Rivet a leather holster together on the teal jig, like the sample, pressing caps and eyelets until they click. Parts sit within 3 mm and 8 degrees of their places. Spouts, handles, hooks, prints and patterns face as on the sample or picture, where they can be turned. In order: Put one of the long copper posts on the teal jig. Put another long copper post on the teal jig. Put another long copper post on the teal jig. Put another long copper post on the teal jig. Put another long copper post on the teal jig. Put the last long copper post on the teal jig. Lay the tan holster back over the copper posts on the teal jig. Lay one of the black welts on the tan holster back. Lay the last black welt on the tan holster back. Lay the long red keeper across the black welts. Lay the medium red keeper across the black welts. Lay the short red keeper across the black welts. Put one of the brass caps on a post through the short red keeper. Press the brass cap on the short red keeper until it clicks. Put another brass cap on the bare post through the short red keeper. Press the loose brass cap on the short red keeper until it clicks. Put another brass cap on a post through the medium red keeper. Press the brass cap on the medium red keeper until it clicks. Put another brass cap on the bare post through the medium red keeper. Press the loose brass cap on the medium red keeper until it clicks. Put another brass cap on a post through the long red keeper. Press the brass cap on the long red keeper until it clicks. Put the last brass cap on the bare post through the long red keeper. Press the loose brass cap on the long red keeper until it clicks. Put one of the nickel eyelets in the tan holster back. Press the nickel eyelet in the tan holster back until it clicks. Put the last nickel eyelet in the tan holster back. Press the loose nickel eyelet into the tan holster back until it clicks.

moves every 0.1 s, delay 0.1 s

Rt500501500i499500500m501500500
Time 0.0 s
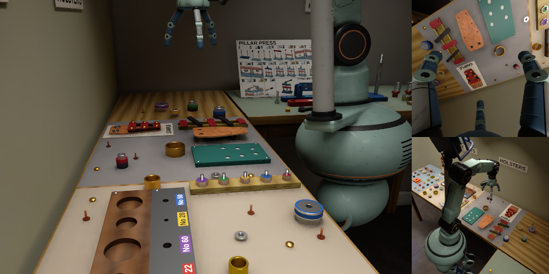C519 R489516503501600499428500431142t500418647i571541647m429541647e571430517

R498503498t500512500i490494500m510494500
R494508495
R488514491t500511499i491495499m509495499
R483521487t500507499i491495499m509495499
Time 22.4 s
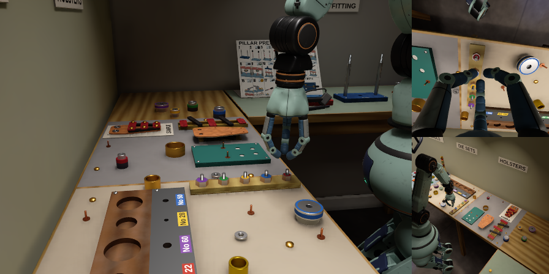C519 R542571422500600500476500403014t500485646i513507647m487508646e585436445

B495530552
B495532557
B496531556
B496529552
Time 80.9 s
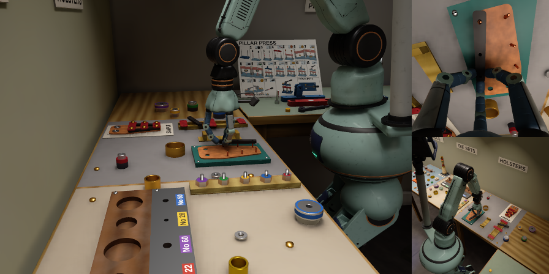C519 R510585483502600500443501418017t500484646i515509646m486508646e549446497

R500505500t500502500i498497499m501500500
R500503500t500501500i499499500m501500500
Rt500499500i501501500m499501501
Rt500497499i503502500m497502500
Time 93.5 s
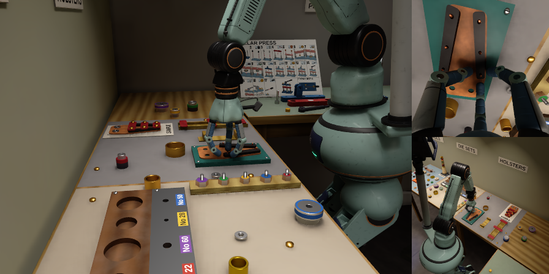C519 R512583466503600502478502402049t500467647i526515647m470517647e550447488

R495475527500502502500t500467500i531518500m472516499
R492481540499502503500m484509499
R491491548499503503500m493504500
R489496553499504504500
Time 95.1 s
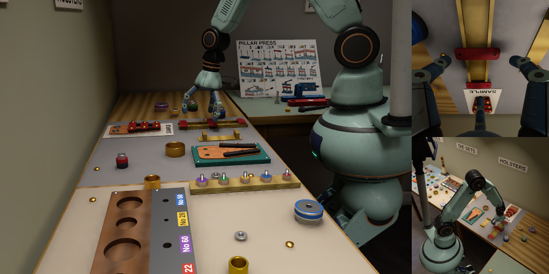C519 R495581543483599496462490408116t500434647i557533647m443533647e550447526

R500506502
R500502500
hold
hold
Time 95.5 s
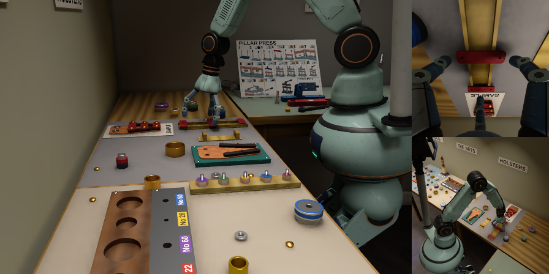C519 R494583543483599497462491408116t500434647i557533647m443533647e549448526

R500503500
R501507500
R500509500
R500509500
R500506500
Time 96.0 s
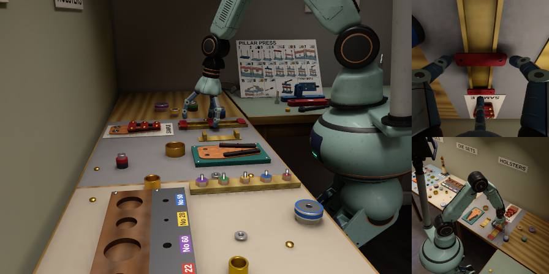C519 R495586543483599497462491408116t500434647i557533647m443533647e547450527

hold
R500501500
Rt500505500i496498500m504498500
Rt500504500i499499500m502499500
Rt500504500i497498500m504498500
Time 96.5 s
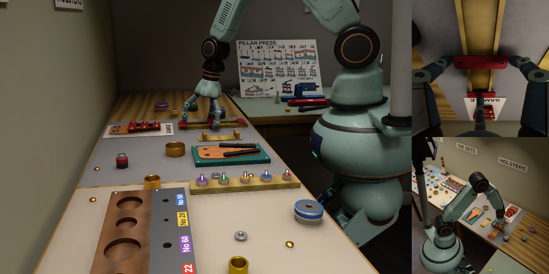C519 R495587543483599497462491408109t500438647i555532647m445531647e546451527

Rt500501500i500499500m501500500
hold
Rt500498500i498499500m502499500
Rt500499500
Rt500501500
Rm502499500
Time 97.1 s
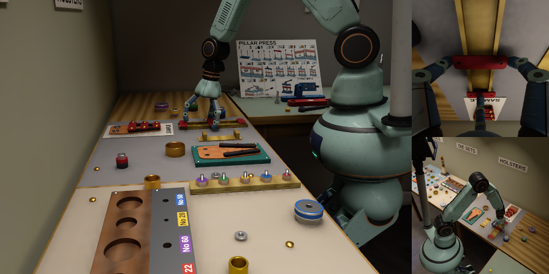C519 R495587543483599497462491408107t500438647i553531647m447531646e546451527

Rm499500500
Rm499500500
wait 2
R500496500
R500490499
R501481496
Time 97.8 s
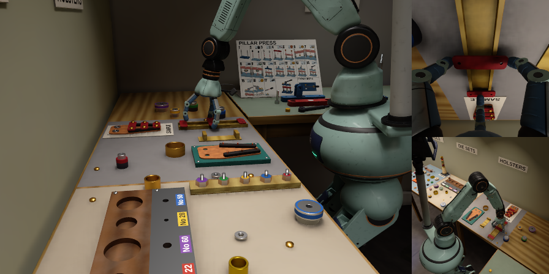C519 R494585543483599497462491408107t500438647i553531647m447530646e548450527

R502476489
R503475474
R505479460
R506488453
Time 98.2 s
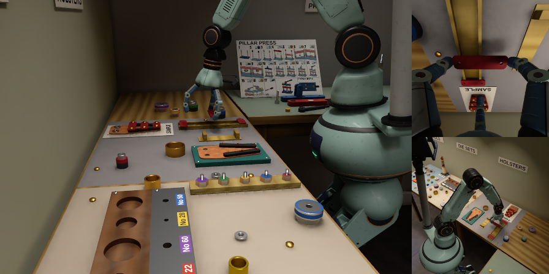C519 R496575533483599497462491408107t500438647i553531647m447530646e555442519

R506496450500500501500
R505499449
R506500449
R506500448
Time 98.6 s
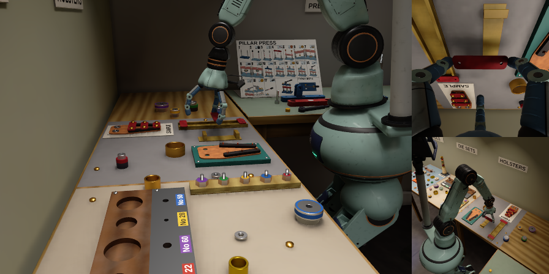C519 R499574511482598498462492408107t500438647i553531647m447530646e558439510

R506500448
R507501448
R506502448
R506506451
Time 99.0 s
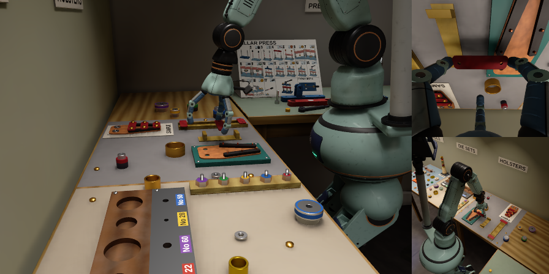C519 R502574488482598499462492408107t500438647i553531647m447530646e559439501

R506510455
R504515468499500499500
R502517483
R501513493
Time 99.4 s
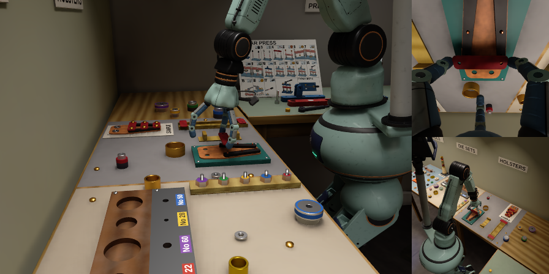C519 R504580474483599499462492408107t500438647i553531647m447530646e554443493

R500506498
hold
R500501500
hold
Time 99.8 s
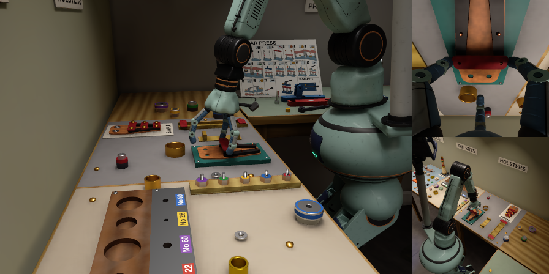C519 R504582473483599498462492408107t500438647i553531647m447530646e553444493

hold
hold
R500501501500499500500
R500502501
R500503501
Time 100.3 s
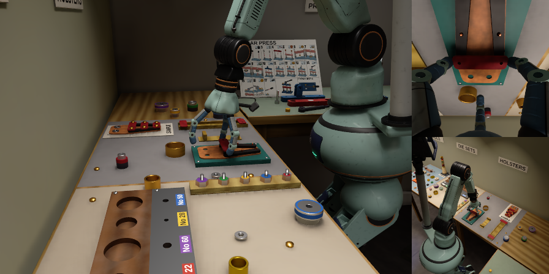C519 R504582473483599498463492408107t500438647i553531647m447530646e552444493

R500503500
R500504500
R500505500t500495500i504502500m496503500
hold
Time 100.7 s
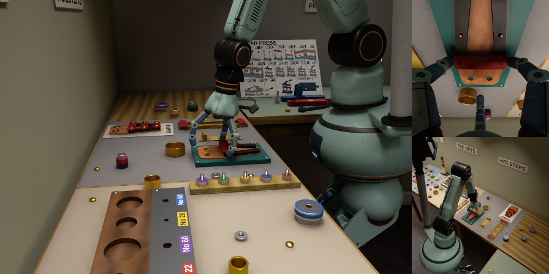C519 R504584473483599498463492408108t500438647i554531647m446531647e551445492

R500501500t500496500
hold
hold
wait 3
R500493501t500506500i496498500m504497500
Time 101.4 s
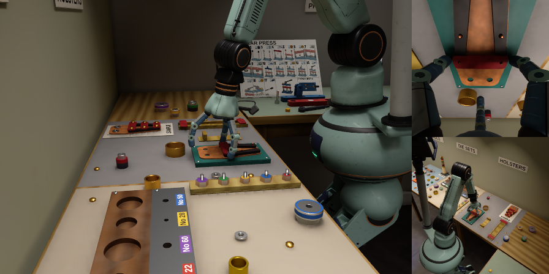C519 R504584473483599498463492408115t500434647i557533647m443533647e551445492

R499486503
R497483512500503499500i496498500m504497500
R493481522500507498500i496497500m505497500
R491486528501511497500t500501500i496497500
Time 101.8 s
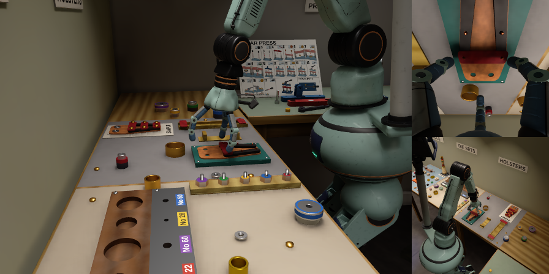C519 R503578477484599498460492409106t500439647i553531647m447530646e555442496

R489492532501514495500t500497500i499499500m501499500
R489496534501516495500t500503500i494497500m506497500
R489499535501517495500i498499500m501499500
R489500535501517494500i495497500m505497500
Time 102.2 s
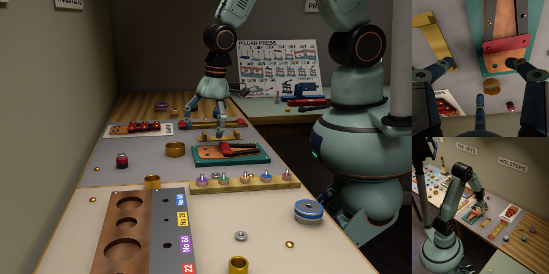C519 R499575491491600502440496420099t500440647i549528647m452528646e554442502

R489500534502517494500t500508500i490495500m509495500
R489500534502517495500t500501500i501501500m499501500
R489500535502517495500
R489500534501517495500
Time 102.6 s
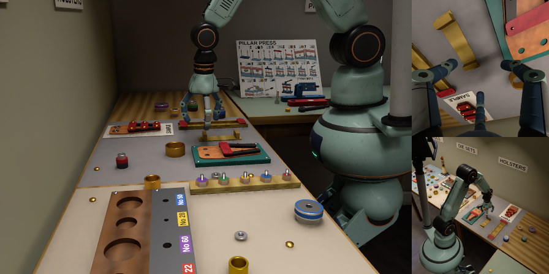C519 R494575506501600505422503438088t500445647i544526647m456526647e549446507

R489501534501517495500t500499500
R489500534502517495500
R489500534502517495500
R489501534501516495500
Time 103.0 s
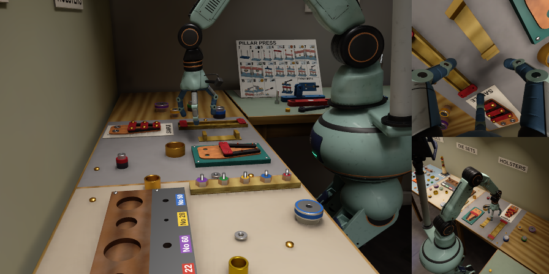C519 R489575522510599505409511461096t500443647i548528647m452528647e543451514

R490503534501516495500
R490506534501515495500
R490509531501512496500
R493514523501507498500
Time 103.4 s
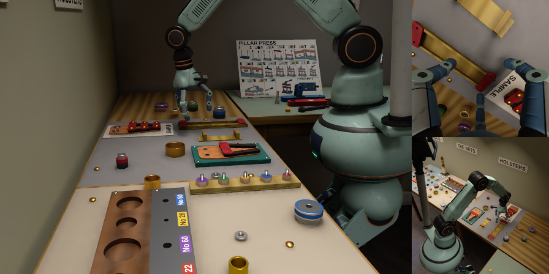C519 R485577536519598502403519483096t500443647i548528647m452528646e536459522

R496517514
R498512506
R499506501
R500502500
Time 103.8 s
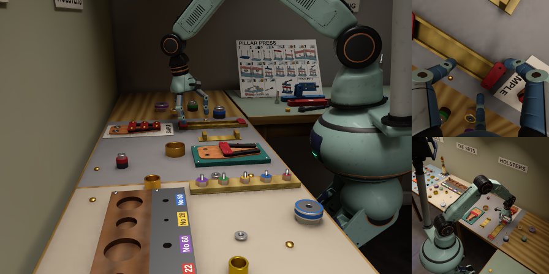C519 R483582542520598502403520487096t500443647i548528647m452528646e534464524

hold
hold
R499503499
R499507498
